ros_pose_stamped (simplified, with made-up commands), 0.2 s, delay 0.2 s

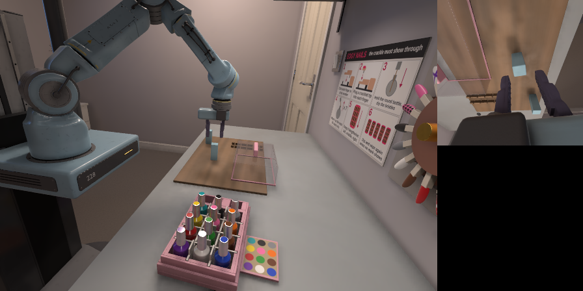R 495 211 112, 0 -1 -100, -99 -17 0, 37. Base. Camera 604 -494 342, -14 92 -36, 98 18 6
pose: {position: {x: 0.4954, y: 0.2115, z: 0.1120}, orientation: {x: 0.763, y: -0.646, z: 0.004, w: 0.006}}
gripper: {position: 0.0366}
base: {forward: 0.0000, left: 0.0000, turn_left: 0.000}

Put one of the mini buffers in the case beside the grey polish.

pose: {position: {x: 0.4941, y: 0.2290, z: 0.0966}, orientation: {x: 0.758, y: -0.652, z: 0.001, w: 0.002}}
base: {forward: 0.0000, left: -0.0001, turn_left: 0.000}
